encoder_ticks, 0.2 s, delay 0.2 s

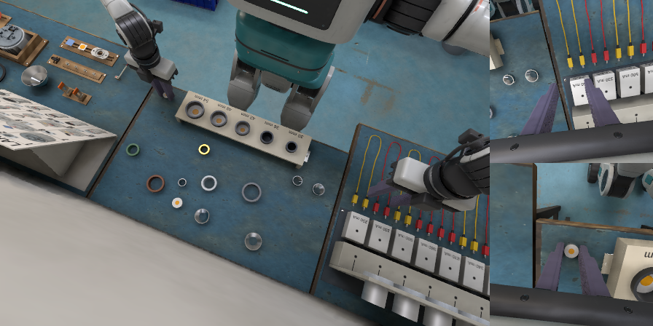R joints 103 76 -125 136 -105 73 -118, 293 -298 16, 0 0 -100, 1 100 0, 25. L joints 122 78 -114 114 -82 94 -145, 381 385 162, 1 0 -100, 1 100 0, 45. Torso joints 336. Base. Camera 600 97 720, -27 -8 -96, -41 91 4
3216,2918,631,3600,858,2876,703,25,3432,2936,754,3350,1120,3117,397,45,336,0,0,2048

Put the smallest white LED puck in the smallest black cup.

3233,2924,646,3610,881,2897,700,17,3433,2937,754,3350,1120,3117,397,45,336,0,0,2048
